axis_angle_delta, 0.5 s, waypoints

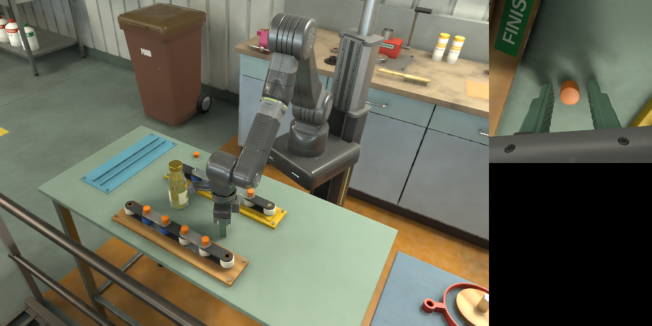R 560 133 874, 0 0 -100, -67 -74 0, 35. Base. Camera 1015 736 1689, -52 -60 -61, -77 64 3

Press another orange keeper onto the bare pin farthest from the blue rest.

position: 0.0 0.0 0.0; rotation: 0.43 0.53 -0.73 0.3; gripper: 0.0
base: 0.0 0.0 0.0
